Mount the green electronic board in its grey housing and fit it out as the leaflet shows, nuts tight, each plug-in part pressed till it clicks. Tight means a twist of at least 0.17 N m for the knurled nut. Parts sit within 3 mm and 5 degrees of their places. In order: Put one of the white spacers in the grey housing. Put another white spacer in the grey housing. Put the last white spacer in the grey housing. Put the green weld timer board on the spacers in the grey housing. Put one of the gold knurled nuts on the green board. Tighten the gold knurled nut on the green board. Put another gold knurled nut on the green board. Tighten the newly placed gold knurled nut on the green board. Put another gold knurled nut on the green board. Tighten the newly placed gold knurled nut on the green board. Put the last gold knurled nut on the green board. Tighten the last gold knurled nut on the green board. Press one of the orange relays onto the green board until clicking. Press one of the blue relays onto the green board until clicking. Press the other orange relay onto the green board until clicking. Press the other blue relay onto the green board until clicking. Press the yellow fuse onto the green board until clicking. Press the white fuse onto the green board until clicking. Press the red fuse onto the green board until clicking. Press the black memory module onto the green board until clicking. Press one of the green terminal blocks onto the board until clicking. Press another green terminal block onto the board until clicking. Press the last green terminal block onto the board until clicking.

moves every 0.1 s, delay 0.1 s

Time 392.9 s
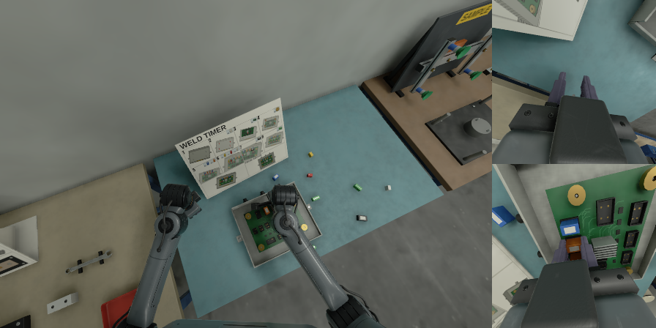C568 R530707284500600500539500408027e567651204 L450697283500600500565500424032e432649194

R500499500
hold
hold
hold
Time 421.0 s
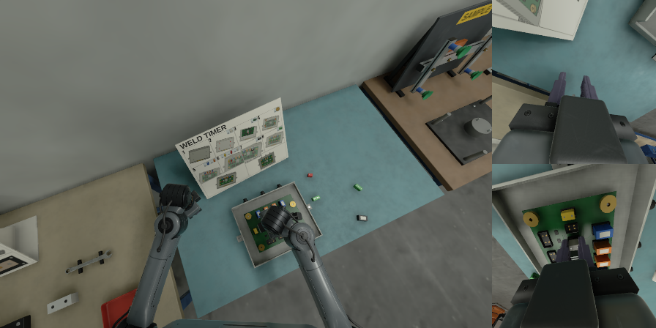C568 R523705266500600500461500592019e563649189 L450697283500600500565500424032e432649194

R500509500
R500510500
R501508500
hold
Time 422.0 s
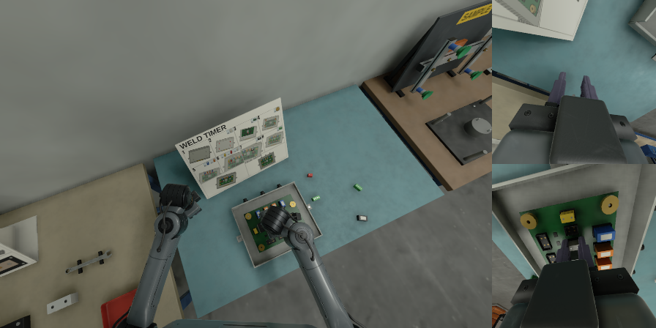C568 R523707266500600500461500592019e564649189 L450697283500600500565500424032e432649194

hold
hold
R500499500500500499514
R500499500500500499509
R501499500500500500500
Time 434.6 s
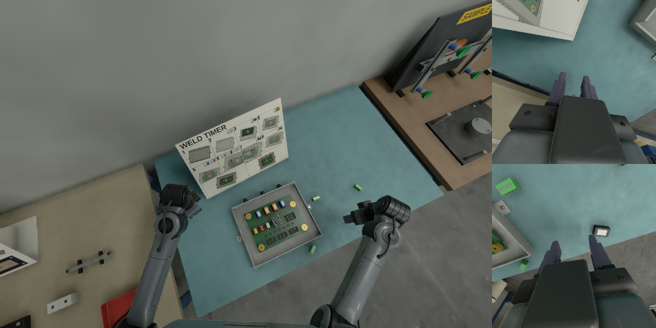C568 R609701273500600500599500516056e555650200 L450697283500600500565500424032e432649194

R531508503500518499500
R523512502500513499500
R515514501500508500500
R506510501500504500500
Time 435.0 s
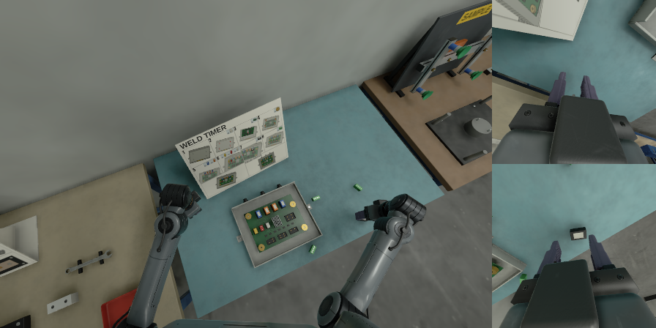C568 R621704274500600500600500491056e562651206 L450697283500600500565500424032e432649194

R502503501
hold
hold
R499506499
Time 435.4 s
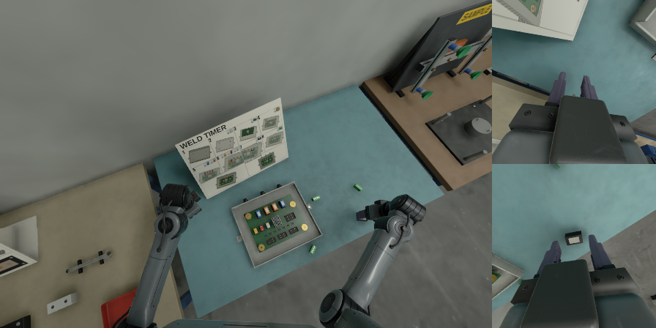C568 R623707274500600500599500488056e563651207 L450697283500600500565500424032e432649194

R499513499500499500487
R499515499
R500512500501499500500
R500507500
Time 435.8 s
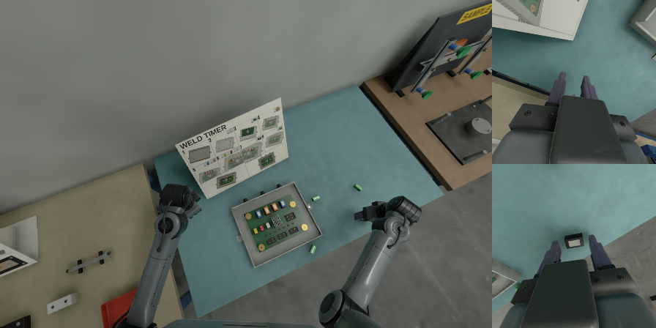C568 R623711274500600500599500488056e562651207 L450697283500600500565500424032e432649194

R500503500500499500500
hold
R500500500500500500481
R500499500
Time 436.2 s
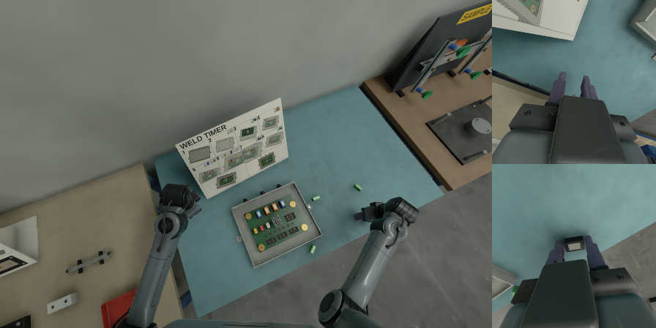C568 R623713274500600500599500490043e562651207 L450697283500600500565500424032e432649194

hold
hold
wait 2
R498490500
R494480500500499500500
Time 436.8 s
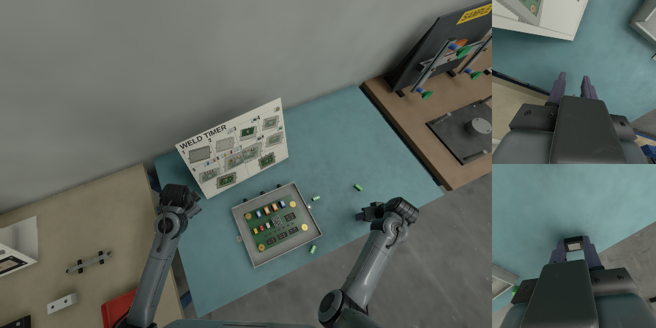C568 R623713274500600500599500490035e562651207 L450697283500600500565500424032e432649194

R481474500500496500500
R467472500500494500500
R456479500499492500500
R450488501499490500500
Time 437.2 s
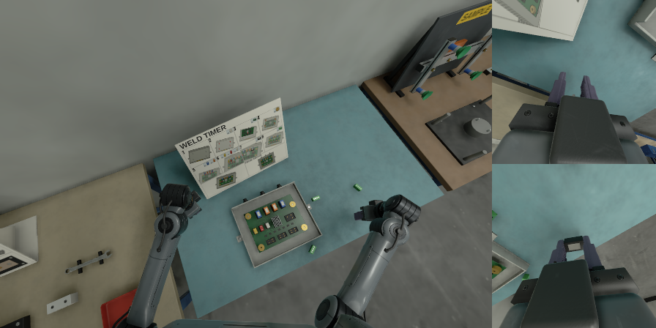C568 R617704274500600501600500494035e558651202 L450697283500600500565500424032e432649194

R448495501500490501500
R447499500500490501500
R447500501500490501500
R448500501500490501500
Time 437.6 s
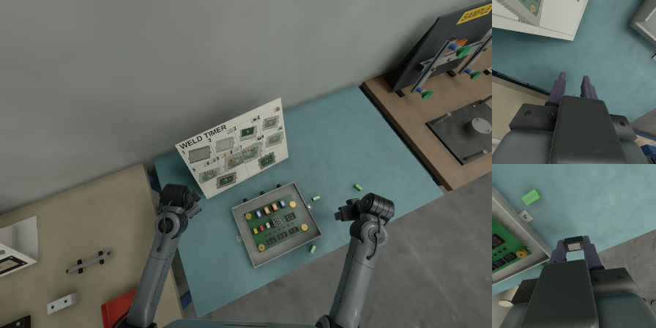C568 R592699274500600500600500510035e555649192 L450697283500600500565500424032e432649194

R447500501500490501500
R448501501500490500500
R451502501500490500500
R455502501500491501500
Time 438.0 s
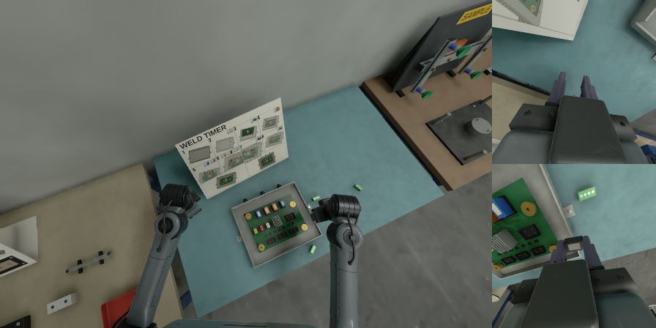C568 R569699275501600500597499525035e559648185 L450697283500600500565500424032e432649194

R459504501500492501500
R464507501500493501500
R475510500500495501500
R484511500500497500500
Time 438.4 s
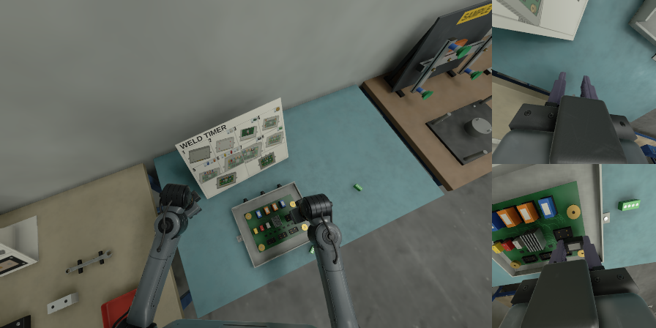C568 R551701275500600500593500537035e563648185 L450697283500600500565500424032e432649194

R492507500
hold
hold
R500503500
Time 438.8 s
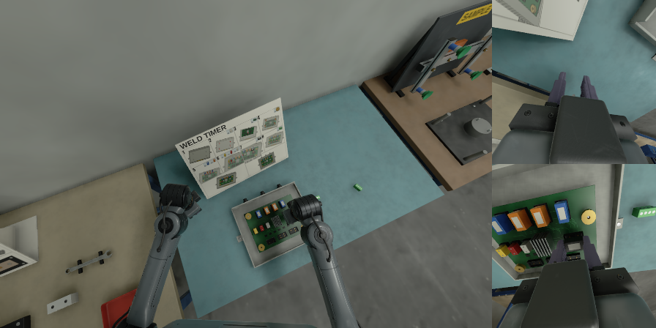C568 R546704275500600500592500539035e565649186 L450697283500600500565500424032e432649194

R501506500
R501507500
R500507500
R500508500
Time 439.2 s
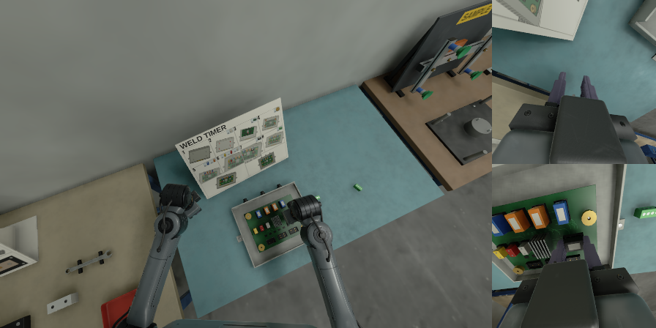C568 R547706275500600500592500539035e565649186 L450697283500600500565500424032e432649194

R500510500
hold
R500506500
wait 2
R500503500
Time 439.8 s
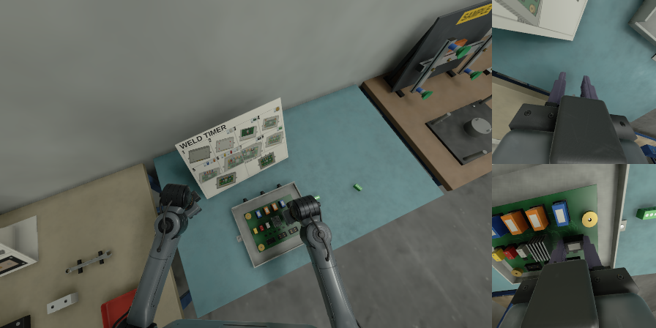C568 R546707275500600500592500539035e565649187 L450697283500600500565500424032e432649194

R500500500
R500499500
hold
hold
R500499500500500500514
R500499500500500500509
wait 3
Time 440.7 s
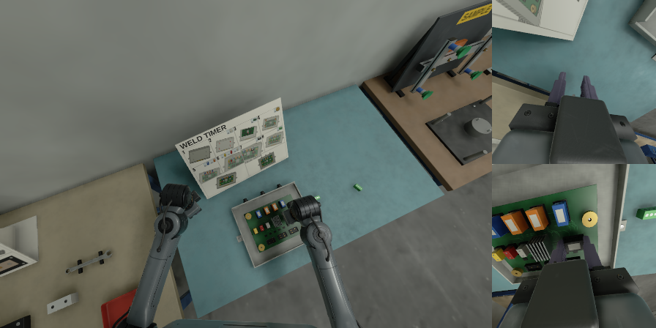C568 R547707275500600500592500539035e565649186 L450697283500600500565500424032e432649194

hold
hold
hold
R500494500
R500490500500503500500
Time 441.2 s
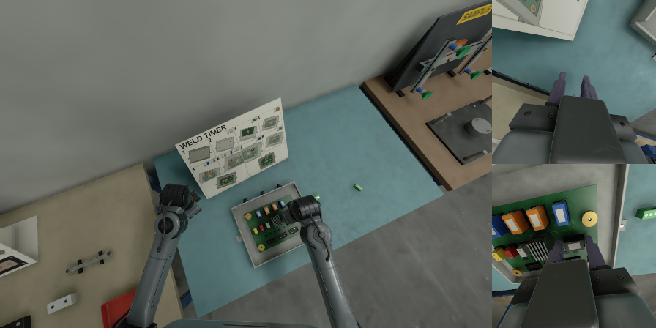C568 R547707275500600500592500539044e565649186 L450697283500600500565500424032e432649194

R500493500500520500500
R500498500500539500500
R500499500500547500500
R500500500500547500500
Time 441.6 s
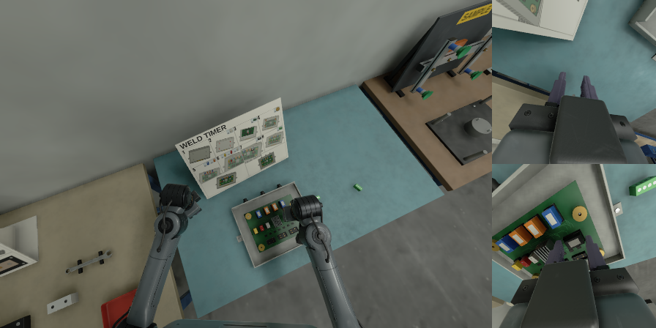C568 R547704275500600500600500500044e566649187 L450697283500600500565500424032e432649194

R500500500500547500500
R500500500500548500500
R500500500500548500500
R501499501500545500491
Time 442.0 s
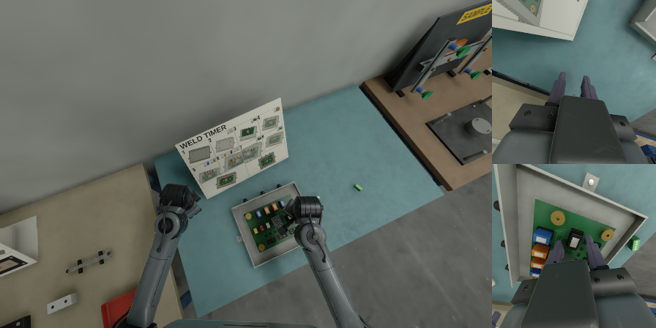C568 R547704275500600500574500433044e570649188 L450697283500600500565500424032e432649194

R507494503500530500500
R514490505500515500500
R525490510500512500500
R533492514500515500500
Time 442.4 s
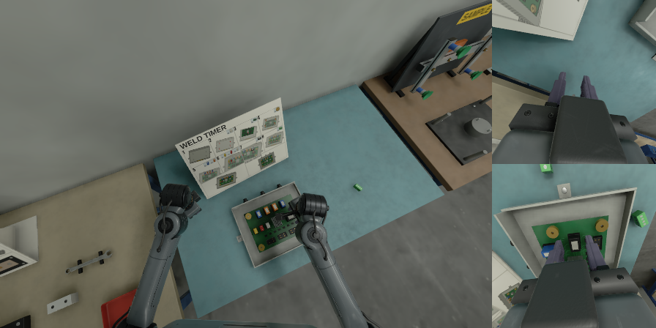C568 R550702276500600500543500410044e572649190 L450697283500600500565500424032e432649194

R536495516500518499500
R536497516500518499500
R537499515500517500500
R537500515500517500500
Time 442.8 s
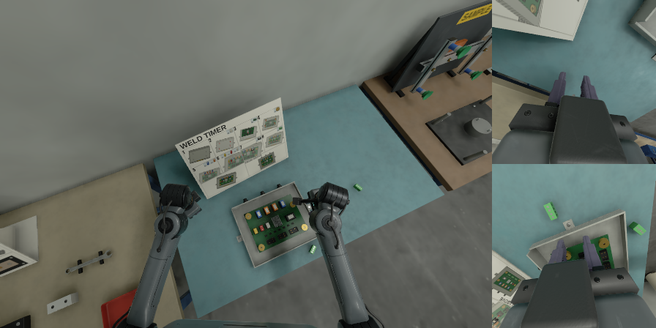C568 R565699283500600500519500402035e571650195 L450697283500600500565500424032e432649194

R537500515500518499500
R537500516500518499500
R537500516500518500500
R536499515500517500500
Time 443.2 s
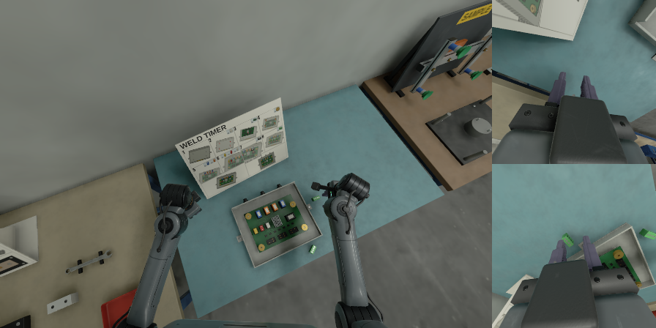C568 R584699290500600500488500401035e571650203 L450697283500600500565500424032e432649194

R537499515500517499500
R538500515500518499500
R537500515500518500500
R536500515500517500500
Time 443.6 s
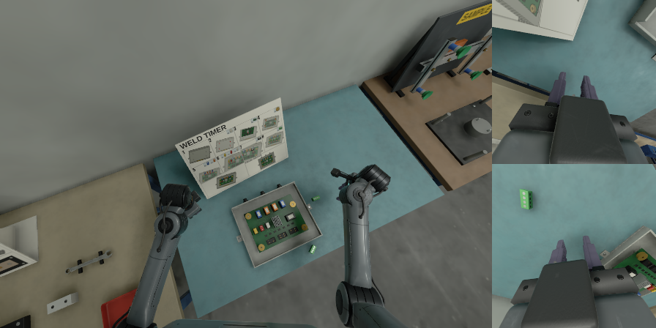C568 R600699297500600500461500408035e573650213 L450697283500600500565500424032e432649194

R537502516500518499500
R537504516500517499500
R536507515501517499500
R532511513501515499500
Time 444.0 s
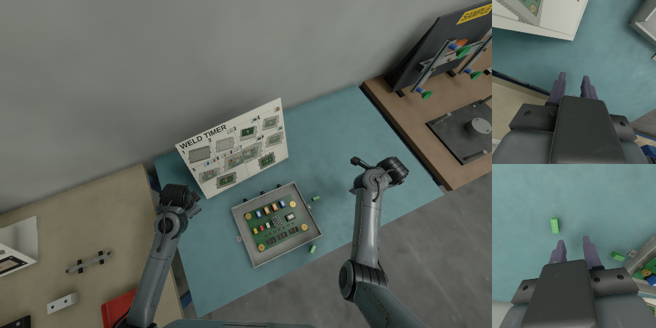C568 R616701304500600500438500421035e576647226 L450697283500600500565500424032e432649194

R522515509500511500500
R512515505500506500500
R505510502
hold
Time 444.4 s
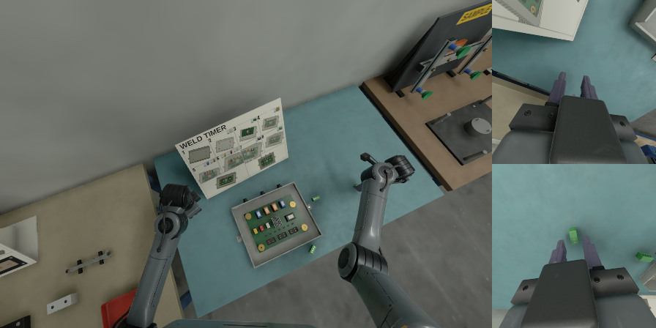C568 R625706307499600500427499431035e576644236 L450697283500600500565500424032e432649194

hold
hold
R499506499
R499512499500500500487
R500514500
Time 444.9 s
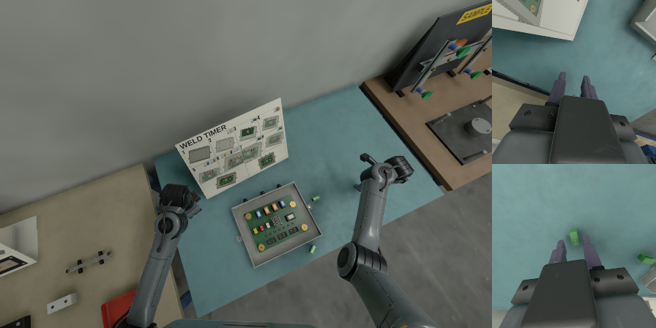C568 R625708307500600500428500431035e576644237 L450697283500600500565500424032e432649194

R501512500
R500508500
hold
R500500500
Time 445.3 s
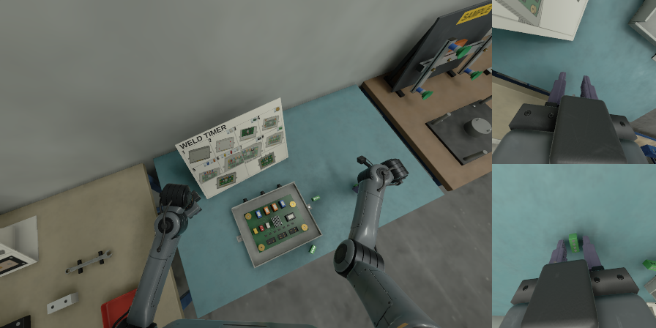C568 R625713307500600500428500431027e574643239 L450697283500600500565500424032e432649194

R501499500500500500485
hold
hold
hold
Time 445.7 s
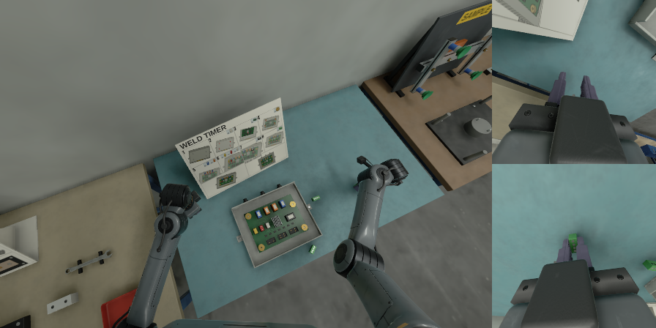C568 R625713307500600500428500431014e574643239 L450697283500600500565500424032e432649194

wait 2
R498491499500499500500
R495481497500497500500
R485474490500493500500
R474473484500488500500
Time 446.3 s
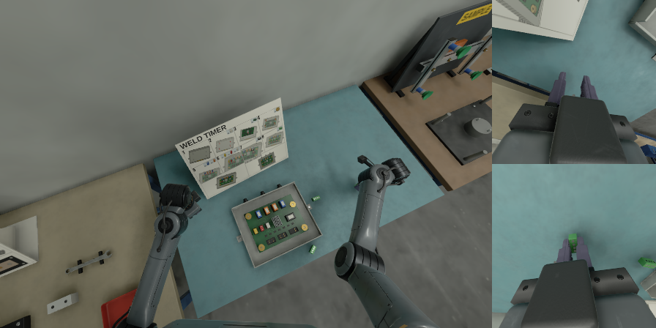C568 R624709306500600500429500430014e575644236 L450697283500600500565500424032e432649194

R465480479499485500500
R462488477499483501500
R461494477500482501500
R461498477500482501500
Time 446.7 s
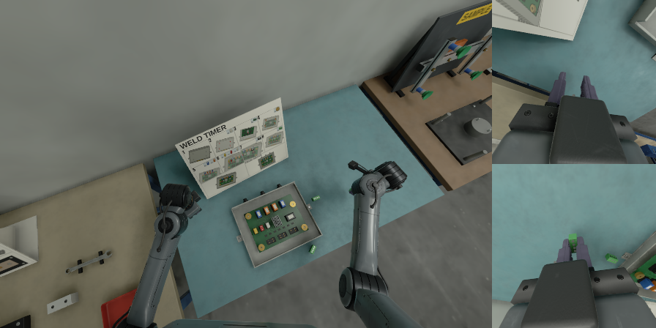C568 R610699298501600500446500416014e576649219 L450697283500600500565500424032e432649194

R461500477499483500500
R461501477499483500500
R461501477500483501500
R461500477500482501500
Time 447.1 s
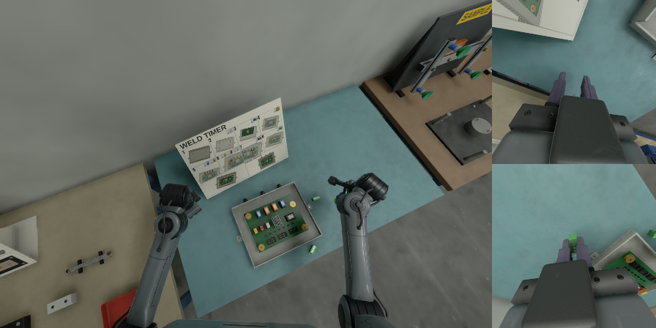C568 R593699288501600500470500405014e573650204 L450697283500600500565500424032e432649194

R461500477500482500500
R462500477500483500500
R462500477500483501500
R462501477500483501500
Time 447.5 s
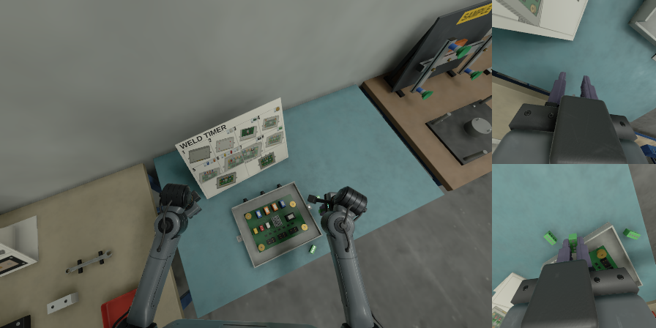C568 R578699279501600500494500400014e572649191 L450697283500600500565500424032e432649194

R462502478500483500500
R464502479500483500500
R467504481500485501500
R471507483499487501500
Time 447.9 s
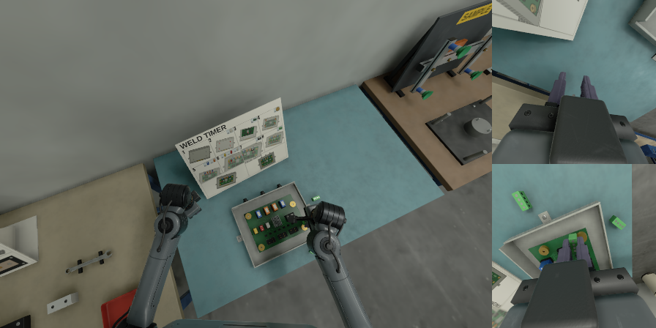C568 R559700268501600500524500403014e576646182 L450697283500600500565500424032e432649194

R478510487500490500500
R487510492500494500500
R494507496
hold
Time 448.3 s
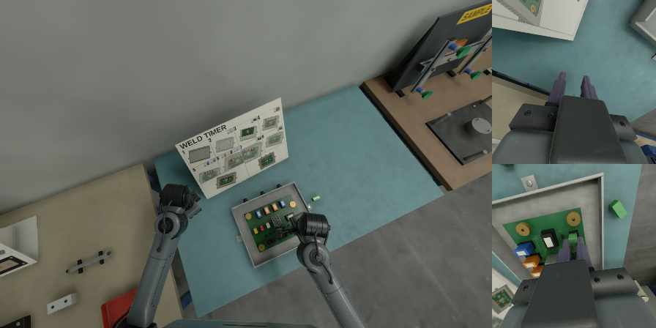C568 R549703262500600500538500408014e578645179 L450697283500600500565500424032e432649194

hold
hold
hold
R500502500500499500500
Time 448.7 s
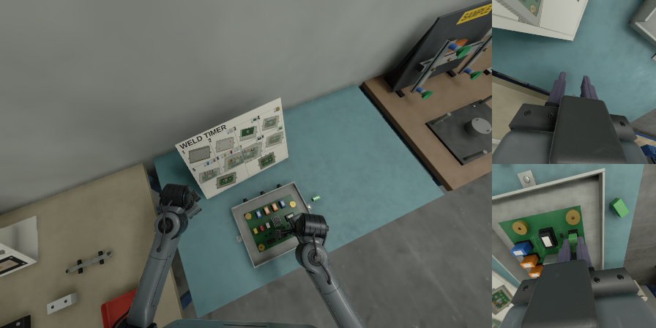C568 R549704262500600500538500408014e577645179 L450697283500600500565500424032e432649194

R500505499
R500507499
R500507500
R500508500
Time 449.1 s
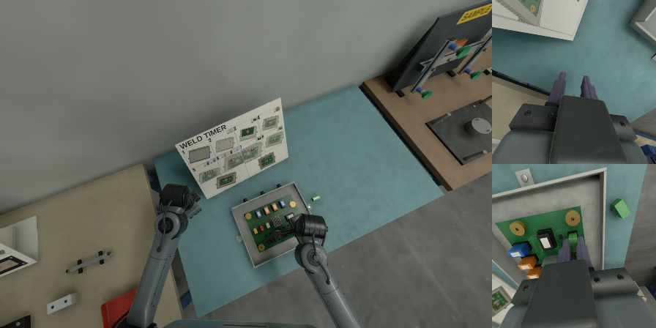C568 R549706262500600500539500408014e575645178 L450697283500600500565500424032e432649194

R500510500
hold
hold
R500502500
R500499500
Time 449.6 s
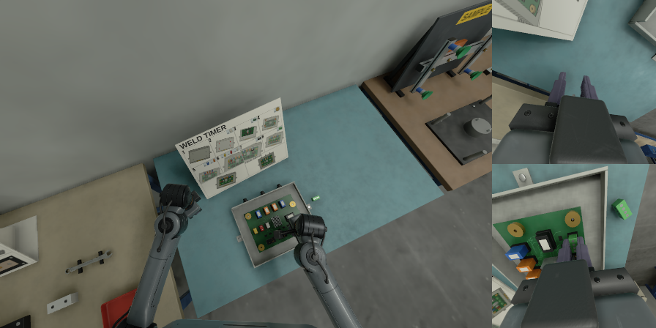C568 R549707262500600500539500408014e574645178 L450697283500600500565500424032e432649194

hold
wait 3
R500499500500500500514
R500499500500500500509
hold
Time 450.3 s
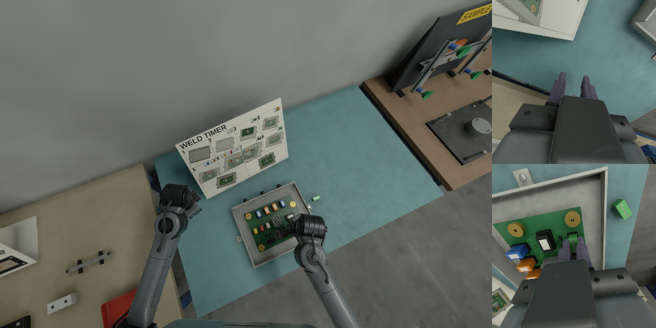C568 R549707262500600500539500408014e575645178 L450697283500600500565500424032e432649194

hold
hold
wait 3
R501491500500499500504
R503484498500497500500
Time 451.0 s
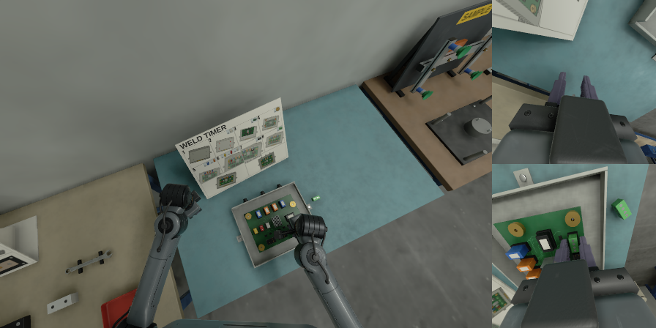C568 R549707262500600500539500408023e575645178 L450697283500600500565500424032e432649194

R509487492500492500500
R515494485500487500500
R517499481500485500500
R517501482500484500500
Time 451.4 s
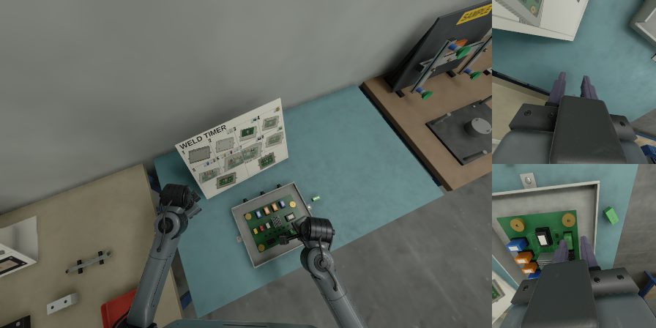C568 R551702259500600500547500412027e577643173 L450697283500600500565500424032e432649194

R518502483500483500500
R518503482500483500500
R518505482500484500500
R517506483500484499500
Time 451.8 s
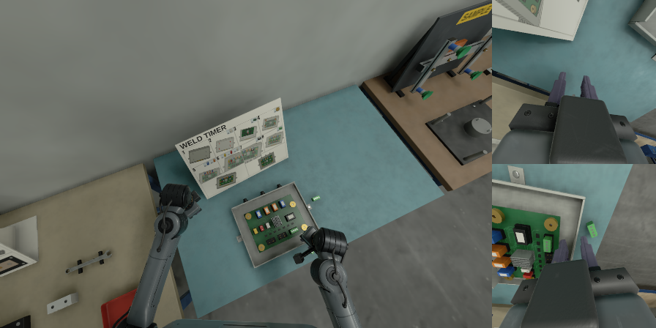C568 R560702250499600500570501429027e569638162 L450697283500600500565500424032e432649194

R514509486500487499500
R510511490500492500500
R504508495500496500500
hold
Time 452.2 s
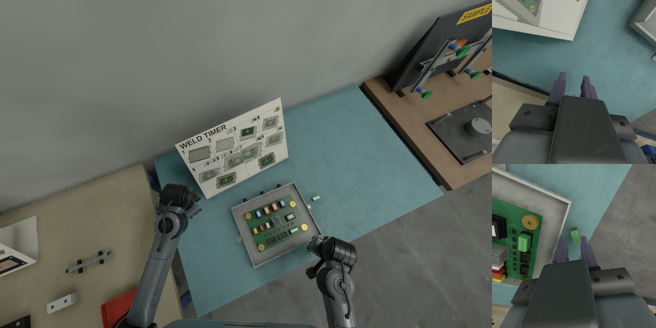C568 R566706244499600500582501443027e556635156 L450697283500600500565500424032e432649194

hold
hold
R500506500
R500513500500499500495
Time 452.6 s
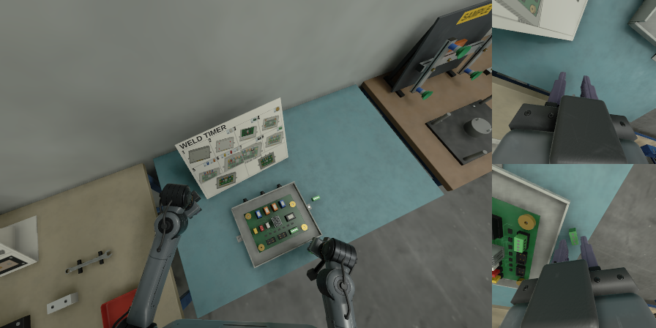C568 R567707244500600500583500444027e556634156 L450697283500600500565500424032e432649194

R500514501
R500512500
R501507500
hold
